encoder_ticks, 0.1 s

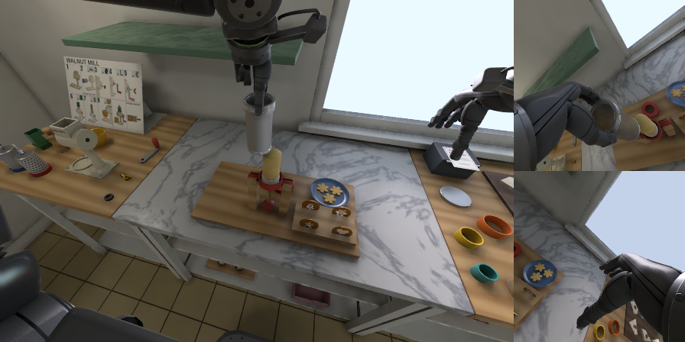R joints 142 57 -122 113 90 -69 53, 508 -240 1139, 0 0 -100, 100 0 0, 81, tips 13 -10 103, 18 89 104, 3 90 105, -11 90 102, -24 88 86. L joints 149 30 -121 109 101 -73 81, 486 104 1179, -1 1 -100, -98 -20 0, 55, tips 13 -6 105, 20 -73 105, 5 -73 105, -9 -35 47, -18 -34 43. Torso joints 687. Base. Head 14 46. Camera 132 19 1359, 68 17 -72, 25 -97 0
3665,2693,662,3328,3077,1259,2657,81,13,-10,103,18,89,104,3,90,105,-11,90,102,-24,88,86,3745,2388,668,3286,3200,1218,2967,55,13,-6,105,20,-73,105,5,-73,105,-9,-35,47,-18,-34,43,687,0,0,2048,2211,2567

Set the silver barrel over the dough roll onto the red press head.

3665,2693,662,3330,3076,1259,2658,81,13,-10,103,18,89,104,3,90,105,-11,90,102,-24,88,86,3740,2300,659,3238,3228,1213,3044,40,14,-28,102,19,-61,105,5,-61,103,-9,-35,47,-18,-34,43,688,0,0,2048,2211,2567
